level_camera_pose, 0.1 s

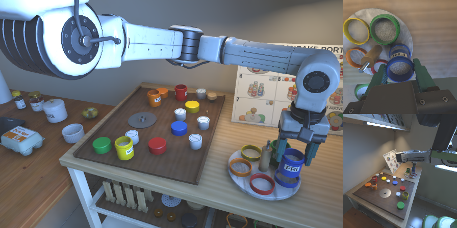R 289 435 456, 0 100 0, 96 0 -27, 56. Base. Camera 531, -3 54 84, 100 5 0
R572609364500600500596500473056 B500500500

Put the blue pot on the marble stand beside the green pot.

R572613364500600500596500473050
